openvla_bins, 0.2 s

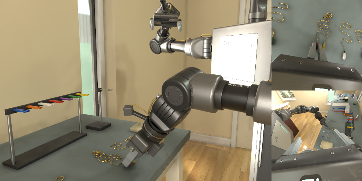R 134 -275 1025, -5 60 -80, -100 -6 2, 110. L -20 198 664, -51 74 44, 49 -17 85, 8. Camera 333, -1 -98 -18

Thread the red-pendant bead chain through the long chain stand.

128 128 128 128 128 128 255 124 108 128 138 114 120 1
